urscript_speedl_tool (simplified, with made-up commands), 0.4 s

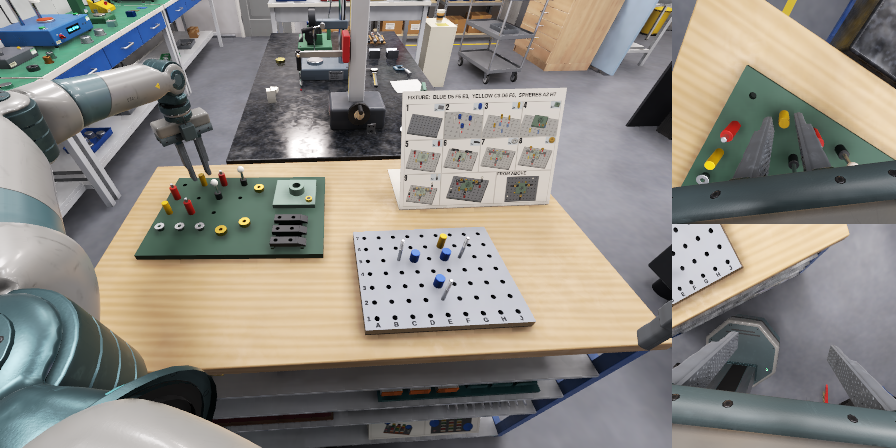R 429 350 126, 0 100 0, 86 0 -51, 128. L -385 514 718, 0 100 0, 74 0 67, 30. Base. Head 31 45. Camera 574, 0 71 71, 100 0 0

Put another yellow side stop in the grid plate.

right: speedl(in_tool([0.000, 0.000, 0.000, 0.00, 0.00, 0.00]), a=5)
right: rq_move(0)
left: speedl(in_tool([0.002, 0.001, 0.019, 0.00, 0.00, 0.00]), a=5)
left: rq_move(194)
set_base([0.000, 0.000, 0.000])
set_head([0.00, 0.00])
